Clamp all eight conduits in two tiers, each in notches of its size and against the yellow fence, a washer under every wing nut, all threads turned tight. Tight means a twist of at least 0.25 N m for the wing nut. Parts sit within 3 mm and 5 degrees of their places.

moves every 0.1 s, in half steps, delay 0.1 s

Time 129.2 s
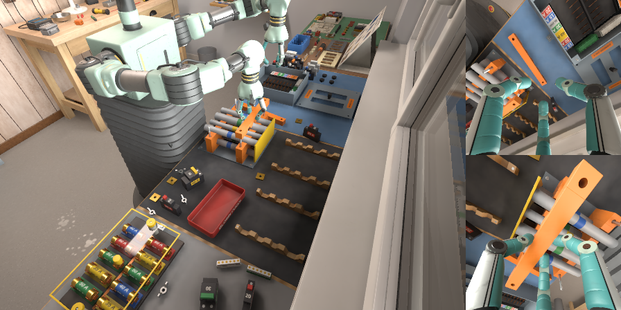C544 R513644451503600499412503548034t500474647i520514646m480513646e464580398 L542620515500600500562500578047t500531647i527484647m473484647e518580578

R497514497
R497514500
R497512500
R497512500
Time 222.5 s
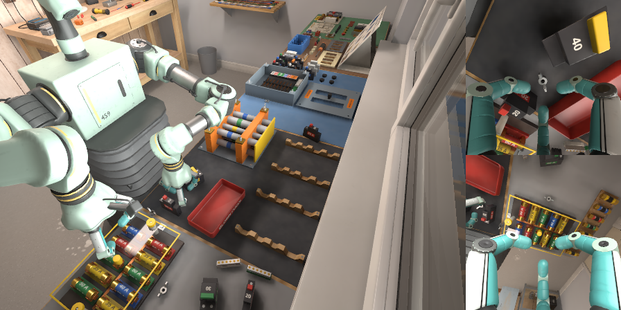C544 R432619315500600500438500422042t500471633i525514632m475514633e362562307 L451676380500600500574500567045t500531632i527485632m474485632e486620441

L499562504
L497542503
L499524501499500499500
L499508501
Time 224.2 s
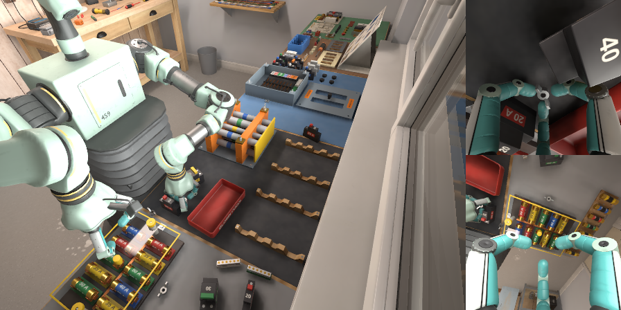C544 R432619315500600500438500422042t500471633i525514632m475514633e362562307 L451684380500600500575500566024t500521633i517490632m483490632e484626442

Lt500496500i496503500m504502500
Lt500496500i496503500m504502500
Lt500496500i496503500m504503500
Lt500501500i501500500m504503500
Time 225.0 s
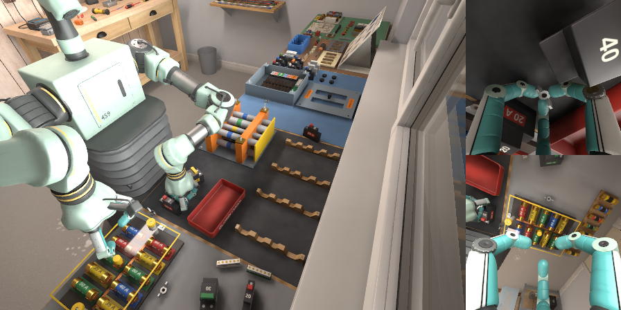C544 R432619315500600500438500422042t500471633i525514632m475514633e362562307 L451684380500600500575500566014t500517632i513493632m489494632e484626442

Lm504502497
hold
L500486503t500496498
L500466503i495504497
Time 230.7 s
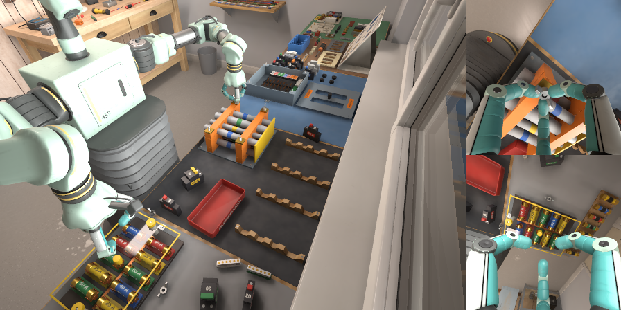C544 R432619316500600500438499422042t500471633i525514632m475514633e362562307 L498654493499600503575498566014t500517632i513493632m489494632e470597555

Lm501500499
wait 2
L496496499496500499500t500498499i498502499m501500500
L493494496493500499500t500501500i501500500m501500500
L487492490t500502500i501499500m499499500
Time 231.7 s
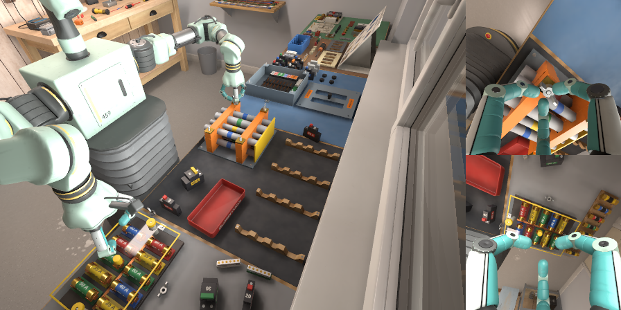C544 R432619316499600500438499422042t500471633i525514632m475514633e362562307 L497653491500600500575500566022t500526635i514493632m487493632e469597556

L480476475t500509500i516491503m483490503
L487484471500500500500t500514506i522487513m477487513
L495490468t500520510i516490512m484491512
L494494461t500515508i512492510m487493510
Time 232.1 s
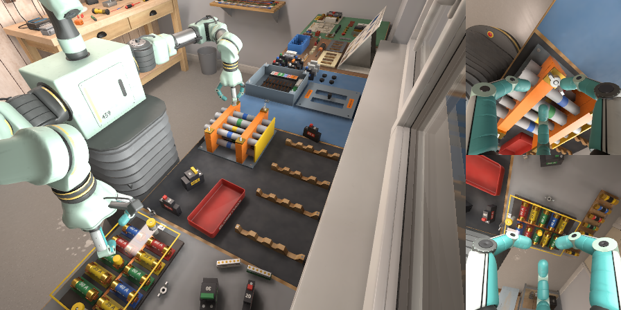C544 R432619315500600500438499422042t500471633i525514632m475514633e362562307 L494651487500600500575500566065t500543642i534481643m466481642e472597553

L485498458t500503504
L461498465500504500500t500495501
L442498483500508500500t500494500m499499501
L434498514500510500500
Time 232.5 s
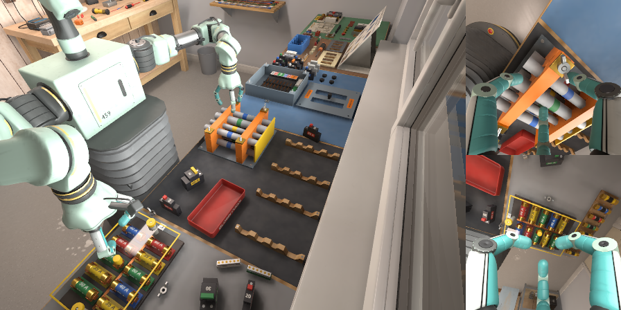C544 R432619316499600500438499422042t500471633i525514632m475514633e362562307 L491651482500600500576500565078t500550646i540477647m460477647e475597550

L444498543500512500500
L474498564499512501500t500494500
L508498569500512500500t500497500
L543500547499510501500
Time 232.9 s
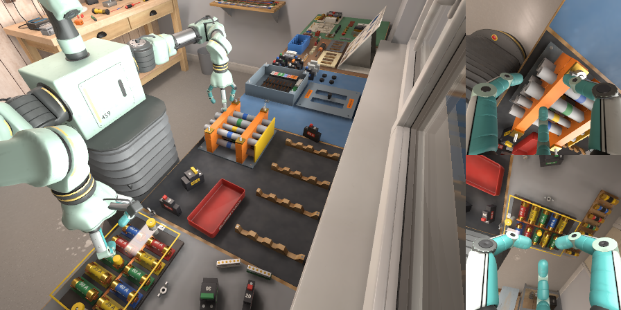C544 R431619315500600500438500422042t500471633i525514632m475514633e362562307 L485650488500600500581500559073t500542646i540477647m460477647e468596557

L561500517500510500500t500503501
L555500478500510500500t500505501
L534500450500514497500t500508501
L499500438499516499500t500507501
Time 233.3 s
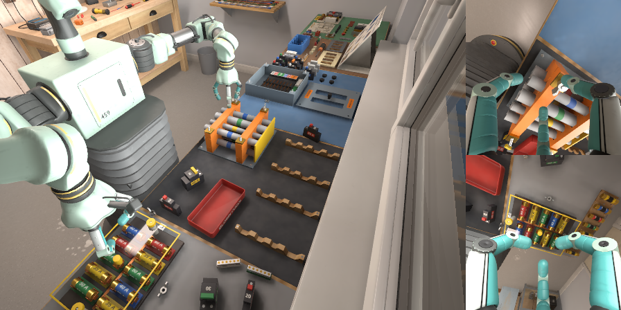C544 R432619316500600499438499422042t500471633i525514632m475514633e362562307 L493651489500600500583500555076t500546647i540477647m460477647e470597555

L461500448500516500500t500503500
L437496484500514500500
L431496522500514500500t500497500
L453496555500512500500t500495500
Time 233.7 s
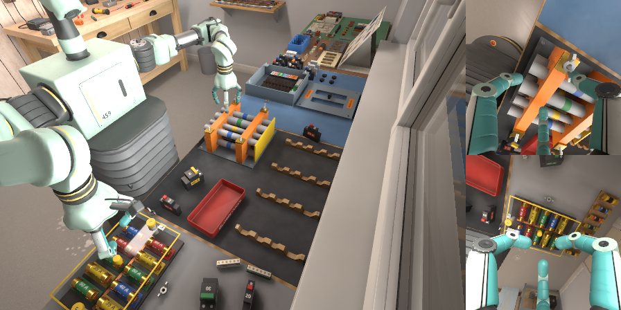C544 R432619315499600500438499422042t500471633i525514632m475514633e362562307 L487651484500600500588500548080t500552647i540477647m460477647e472597553

L484498571500512500500t500494500
L522498566500510500500
L552500541500510500500t500498500
L562500502500510500500t500501500
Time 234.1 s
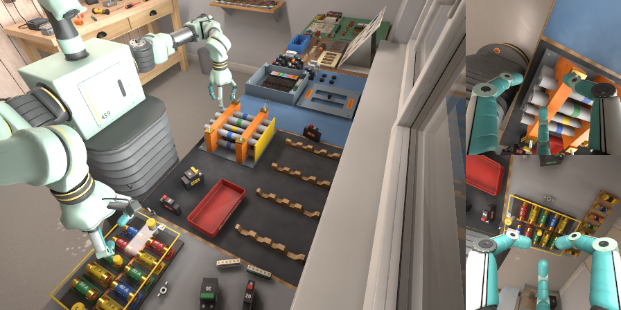C544 R431619316500600500438500422042t500471633i525514632m475514633e362562307 L486651493500600500591500542074t500542647i540477647m460477647e464596559

L553502465500510500500t500503500
L520500444500512500500t500505500e556504454
L486500437499514499500t500504500e549504458
L450498463500514500500t500502500e521498484
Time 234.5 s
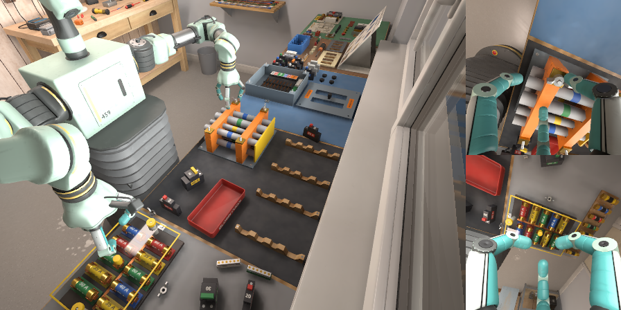C544 R432619316499600500438499422042t500471633i525514632m475514633e362562307 L492651488499600500593501537077t500548647i540477647m460477647e471597554

L432496496499514499500t500499500
L440496536500514500500
L463496561500514500500t500495500
L503498569501512501500t500494499
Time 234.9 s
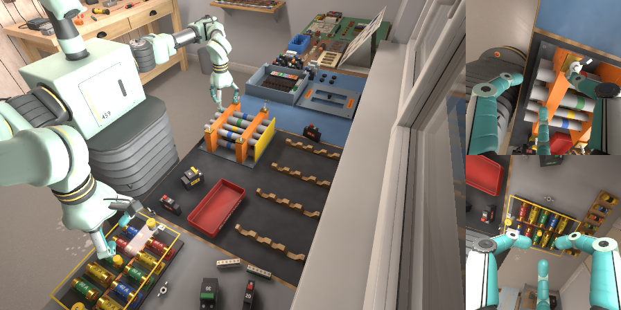C544 R432619315500600500438500422042t500471633i525514632m475514633e362562307 L483651488500600500596500529077t500548647i540477647m460477647e467596557

L538498559500510500500
L558500526500510500500
L562500490500510500500
L540500458500512500500t500505501
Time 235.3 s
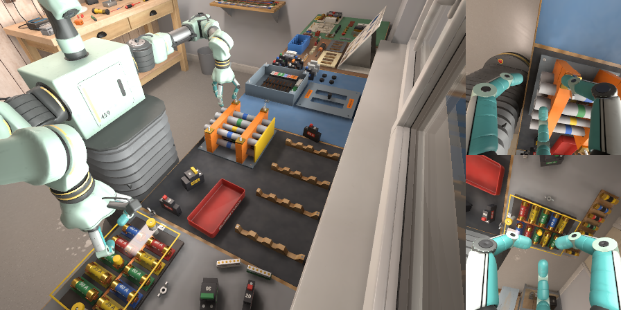C544 R431619316500600500438500422042t500471633i525514632m475514633e362562307 L488651495499600500597501524072t500540645i540477647m460477647e463596560

L512500439500512497500
L474500444499514499500t500506502
L444498468500514500500
L435496510500514500500
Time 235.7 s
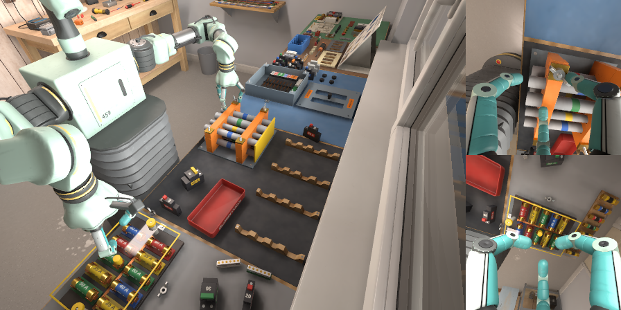C544 R432620315499600500438499422042t500471633i525514632m475514633e362562307 L489651487500600500598500518079t500551647i540477647m460477647e470597555

L446496545500514500500t500497500
L479498565500514500500t500494500
L515498570500510500500t500494499
L548500549500510500500
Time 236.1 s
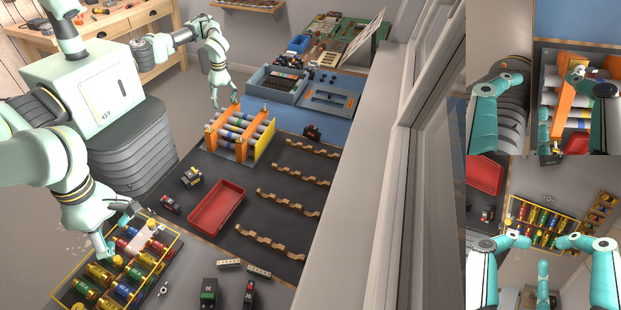C544 R431619315500600500438500422042t500471633i525514632m475514633e362562306 L483651494500600500600500509076t500546647i540477647m460477647e462596561

L564500517500510500500t500499499
L555500478500510500500t500502500
L534498453500512500500t500504501
L509498445499514499500t500508501
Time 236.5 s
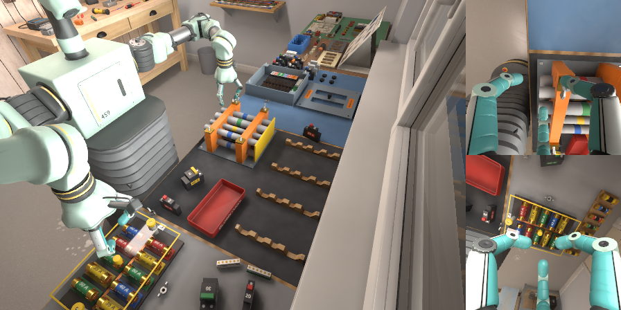C544 R432619316500600499438499422042t500471633i525514632m475514633e362562307 L491651496500600500600500506073t500542646i540477647m460477647e464596560

L489498451500514500500t500506501
L487490471500510500500
L493476485
L501464496t500498500
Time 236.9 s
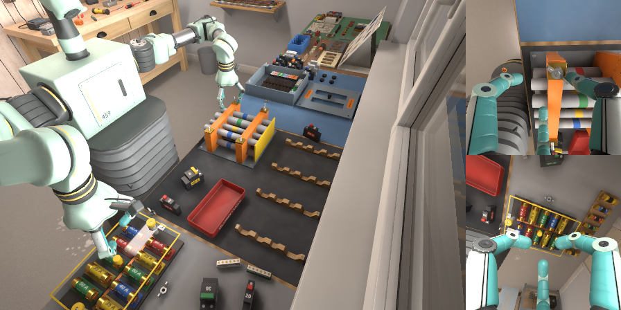C544 R432619315499600500438499422042t500471633i525514632m475514633e362562307 L490651489500600500600500499079t500550647i540477647m460477647e469597556

L506456500
L504464501t500496500
Lt500497500
hold
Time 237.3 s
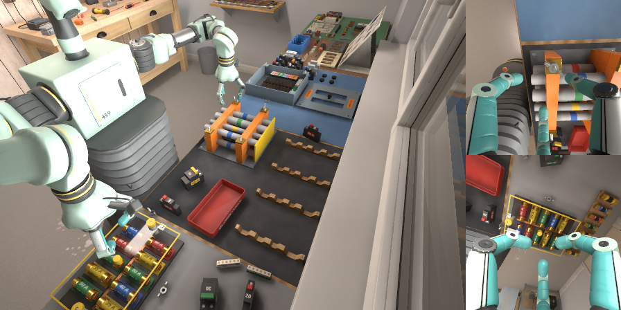C544 R432619316500600500438499422042t500471633i525514632m475514633e362562307 L491645489500600500600500499077t500547647i540477647m460477647e469596555

hold
hold
L506498503t500496497i496502496m504502497
L513500507t500490492i490506487m510506488
L520500508t500488488i489506487m510506488
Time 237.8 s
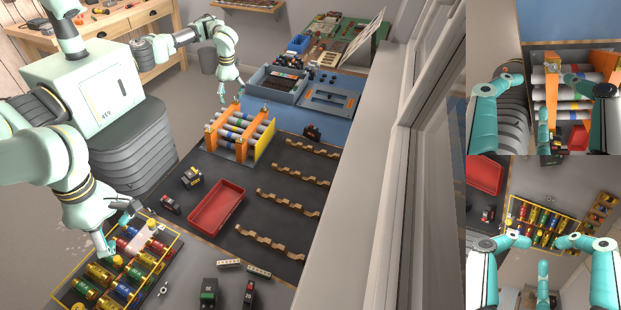C544 R432619315500600500438499422042t500471633i525514632m475514633e362562307 L492645489500600500600500499066t500542644i535480643m465480643e469596555

L521502510t500488489i490506490m510506489
L523504508t500491493i490506496m510506495
L520508508i491505499m510505498
L517510505t500497499i495503499m505503499
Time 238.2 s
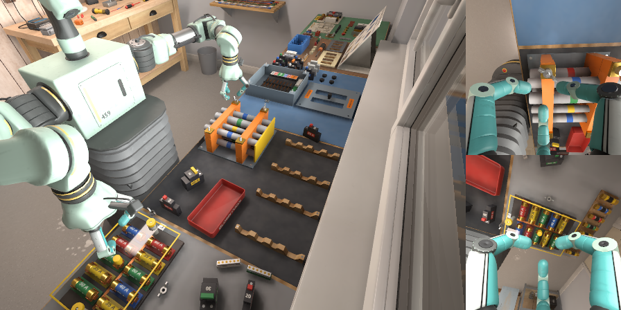C544 R432619316500600500438499422042t500471633i525514632m475514633e362562307 L495646491499600500600501499037t500528633i522487633m477487633e469596555

L513510504t500497500i497502500m504502500
L507512501t500495500
L503512503t500500499i496503498m504503498
L499510501t500496496i490506494m510506494
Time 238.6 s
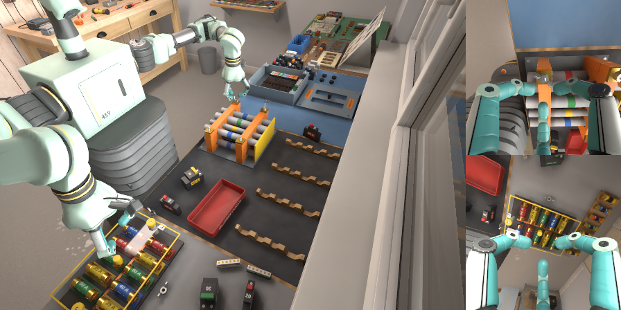C544 R432619316500600500438499422042t500471633i525514632m475514633e362562307 L497648491499600500600501499029t500525633i519489633m481489633e469597555

Lt500498499i497502499m503502499
Lt500493498i494503497m506503497
Lt500500501i504498502m496498502
Lt500500502i505497503m495497503
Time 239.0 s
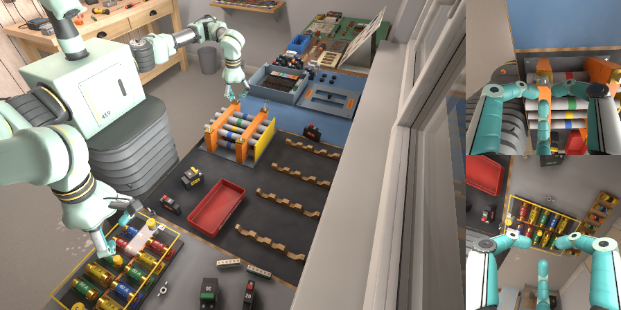C544 R432619316500600500438499422042t500471633i525514632m475514633e362562307 L497649491500600500600500499018t500520631i513493630m487493629e469597556

hold
L500498500500496500500
L501510499500474500500
L501522499500454500500
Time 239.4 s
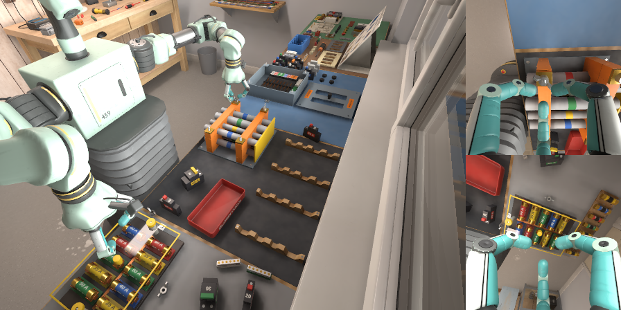C544 R432619315500600500438499422042t500471633i525514632m475514633e362562307 L497649491500600500600500502027t500522633i518490633m482490633e469597555

L501530499500462500500
L499528499500490500500
L496520501499540499500
L492510503499580499500
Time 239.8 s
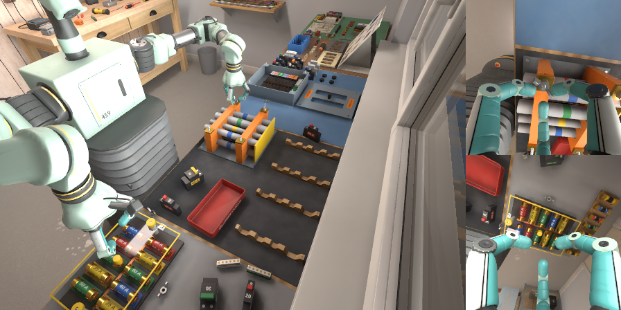C544 R432619316500600500438499422042t500471633i525514632m475514633e362562307 L498654491499600500599501512027t500522633i518489633m482489633e469598555

L489502509499608499500
L489498509501620499500
L490498510501624499500
L492498511501626499500t500499499
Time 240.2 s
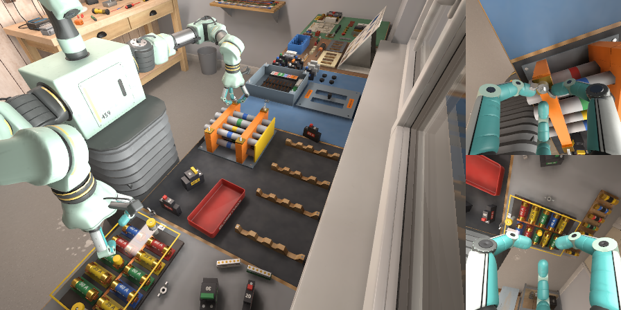C544 R432619316500600500438499422042t500471633i525514632m475514633e362562307 L496655492500600500589500455028t500523633i518489633m482489633e468598557

L495498511500628500500
L495496511500628500500t500498499i502501500
L497496511500628500500
L499496510500628500500t500497499i503502500
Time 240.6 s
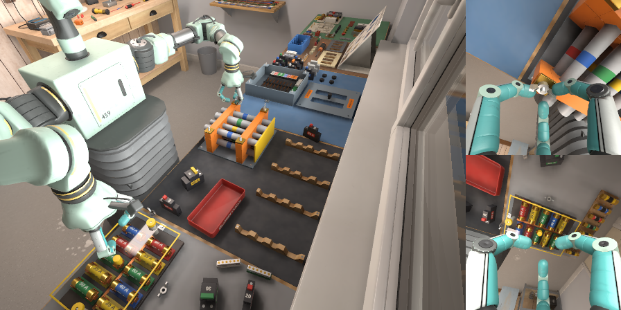C544 R432619316500600500438499422042t500471633i525514632m475514633e362562307 L496655494500600500543500410028t500524633i517487633m482489633e466597558

L502498510500628500500i504503500
L502498510500622500500
L502498507500592500500t500496498
L499496504500556500500
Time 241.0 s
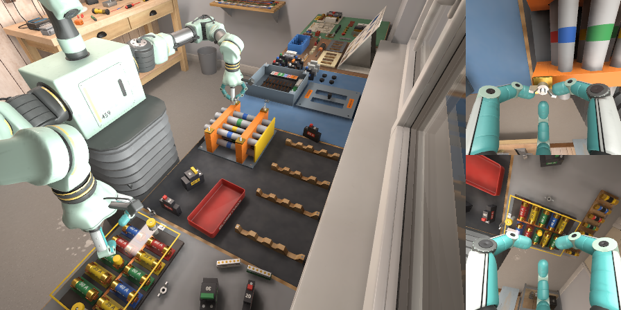C544 R432619316500600500438499422042t500471633i525514632m475514633e362562307 L497655495500600500481500402028t500524634i515485632m482489633e465597559

Lt500495498i506504501
Lt500494498i509507501
Lt500493497i509508501
Li510509501
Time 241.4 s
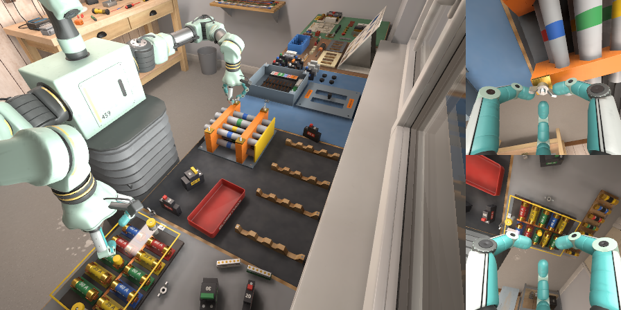C544 R432619315500600500438499422042t500471633i525514632m475514633e362562307 L497655495500600500472500404029t500524634i515485632m482489633e465597559

Lt500492497i511509501
R496502507t500498500i502501500m498502500 L496498501500496500500t500492497i511510501
R494524535499496501500 L494498497500464500500t500492496i510508501
R490552574497492503500 L493496496500428500500t500494496i512507500m497498500
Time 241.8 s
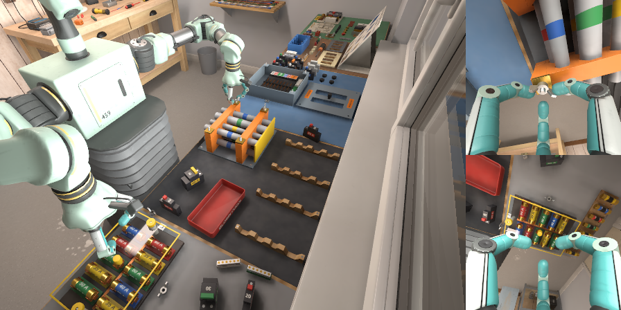C544 R432620317499600500438499422045t500470633i526515632m474515633e362562306 L497655496499600500476499403028t500523634i517487632m482489633e465597559

R488574602497488503500 L493492493501406499500t500495496i513508500
R487584618496488501500 L494484492501404499500i511507500
R485588622496488501500 L497470492501426499500t500498497
R484588623497486503500 L501452493499450499500i505503500
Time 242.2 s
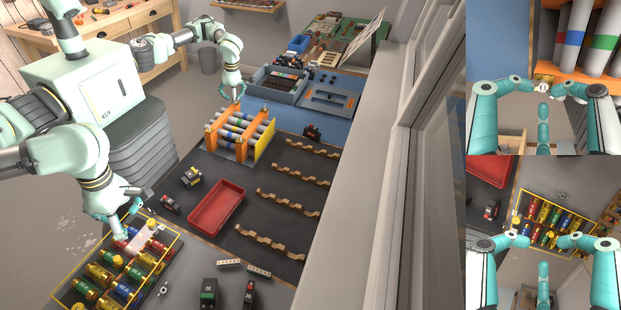C544 R430632333498600497443496418046t500469633i527515632m473516633e367566306 L496653495500600500523500403033t500519630i528493633m479488633e466597558

R484588623497486503500 L513424493500474500500t500502501i501501500
R484588623497484503500 L528398491500488500500t500504503i499500500
R484588623497486503500 L553390485500494500500t500505503i495497500
R485590622497486503500 L579396479i493496500
